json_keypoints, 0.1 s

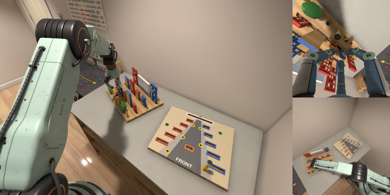R 519 380 155, 7 6 -100, 8 99 7, 34, tips 0 -25 146, 22 12 146, -22 12 146. Base. Camera 99 -220 683, 57 47 -67, 62 -79 -3
{"arm": {"points": [510.3, 372.7, 274.5, 516.9, 353.1, 153.3, 521.1, 406.7, 156.8], "thumb": [0.0, -25.1, 146.3], "index": [21.6, 12.1, 146.1], "middle": [-21.6, 12.4, 146.4]}, "base": [0.0, 0.0, 0.000]}

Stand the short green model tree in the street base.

{"arm": {"points": [517.8, 431.7, 260.4, 525.4, 413.0, 139.1, 529.5, 466.6, 143.1], "thumb": [0.0, -25.2, 146.2], "index": [21.7, 12.2, 146.0], "middle": [-21.7, 12.4, 146.3]}}
